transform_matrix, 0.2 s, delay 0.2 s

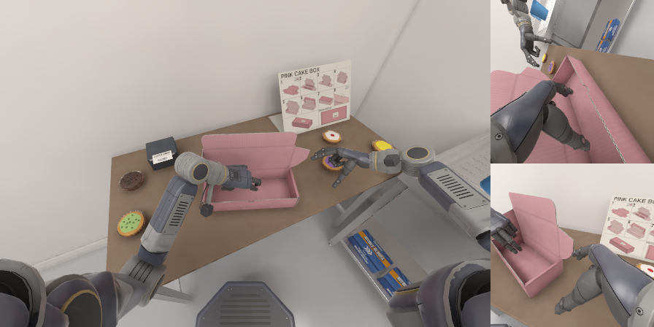R 493 -281 129, -12 60 -79, 88 43 20, 96, tips 15 -12 123, 24 106 124, 6 107 125, -10 40 66, -21 39 60. L 450 16 88, 36 2 -93, -6 100 0, 96, tips 15 12 123, 24 -102 125, 6 -106 125, -10 -40 67, -22 -39 59. Base. Head 0 50. Camera 110 -2 629, 64 0 -77, 0 -100 0
right matrix: -0.461 0.879 -0.118 0.493 0.670 0.433 0.603 -0.281 0.581 0.199 -0.789 0.129; gripper: 0.096; thumb: 0.015 -0.012 0.123; index: 0.024 0.106 0.124; middle: 0.006 0.107 0.125; ring: -0.010 0.040 0.066; little: -0.021 0.039 0.060
left matrix: -0.931 -0.061 0.359 0.450 -0.058 0.998 0.019 0.016 -0.359 -0.003 -0.933 0.088; gripper: 0.096; thumb: 0.015 0.012 0.123; index: 0.024 -0.102 0.125; middle: 0.006 -0.106 0.125; ring: -0.010 -0.040 0.067; little: -0.022 -0.039 0.059
base: 0.000 0.000 0.000
head: -0.001 0.874

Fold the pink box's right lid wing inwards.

right matrix: -0.209 0.965 -0.161 0.523 0.662 0.261 0.703 -0.272 0.720 0.040 -0.693 0.114; thumb: 0.015 -0.012 0.124; ring: -0.010 0.040 0.065; little: -0.021 0.039 0.059
left matrix: -0.925 -0.052 0.377 0.466 -0.049 0.999 0.017 0.014 -0.377 -0.002 -0.926 0.019; index: 0.024 -0.106 0.124; ring: -0.010 -0.040 0.066; little: -0.021 -0.039 0.059
head: 0.001 0.874
